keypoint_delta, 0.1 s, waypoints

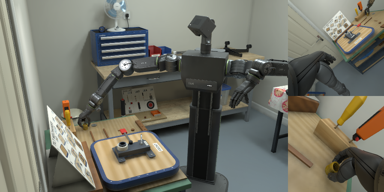R -412 849 1631, 0 100 1, -93 0 -36, 28, tips 13 17 105, 20 59 105, 5 59 105, -8 34 56, -18 33 50. L 459 520 1215, 0 100 0, 93 0 38, 81, tips 13 10 103, 18 -89 104, 3 -90 105, -11 -90 102, -24 -88 86. Base. Camera 890, 0 36 93, 100 1 0

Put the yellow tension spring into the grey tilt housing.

R500499500485501494515500506t499500500i500495500m500500499r500500500l499499501 B500500500
